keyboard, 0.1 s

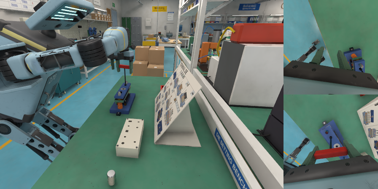R -105 248 893, 1 100 1, 90 -1 -44, 79. L -195 283 1084, 0 100 -1, 80 -1 -60, 45. Base. Camera 449, 0 42 91, 100 0 0

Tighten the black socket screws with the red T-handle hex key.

R> f2 x11
